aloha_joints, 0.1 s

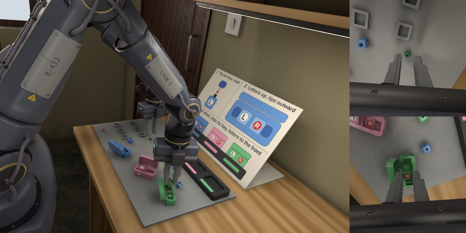R joints -28 37 -32 105 -2 44 113, 454 -197 67, 0 0 -100, 94 -35 0, 15. L joints -5 50 14 85 -37 57 -42, 529 95 45, 0 0 -100, 98 18 0, 20. Torso joints 439. Base. Camera 131 -673 531, 49 76 -43, 87 -48 13
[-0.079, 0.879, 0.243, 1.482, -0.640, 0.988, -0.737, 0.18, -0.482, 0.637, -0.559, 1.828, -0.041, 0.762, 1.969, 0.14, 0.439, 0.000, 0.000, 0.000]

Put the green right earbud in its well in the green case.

[-0.079, 0.880, 0.243, 1.480, -0.639, 0.990, -0.738, 0.18, -0.462, 0.669, -0.547, 1.837, -0.029, 0.716, 1.960, 0.09, 0.439, 0.000, 0.000, 0.000]
